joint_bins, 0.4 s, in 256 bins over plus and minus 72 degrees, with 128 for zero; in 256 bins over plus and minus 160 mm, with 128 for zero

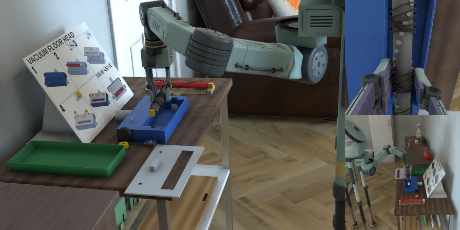R joints -63 107 78 118 -111 -92 28, 633 3 101, 0 0 -100, -100 -7 0, 29. Torso joints 549. Base. Camera 123 1524 696, 28 -88 -38, -96 -27 -8

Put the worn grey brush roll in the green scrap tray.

114 130 130 119 127 128 110 0 129 128 128 128
